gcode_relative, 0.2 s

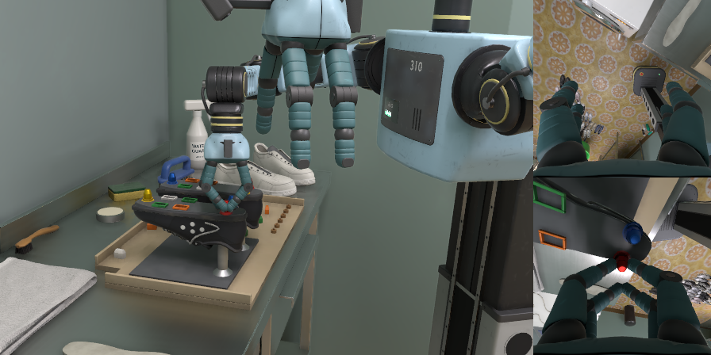R 417 -87 1077, 2 17 -99, -99 11 0, 11, tips 19 -13 130, 19 14 130, -19 5 128, -19 -5 128. L 430 389 1312, 0 0 -100, 0 -100 0, 112, tips 19 66 131, 19 -66 131, -19 -66 131, -19 66 131. Base. Camera 574 853 1413, -23 -93 -28, -97 23 3

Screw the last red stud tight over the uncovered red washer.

T1 G91 G1 X6.3 Y-3.6 Z-0.9 A0.2 B-0.3 C-23.0 S0.0
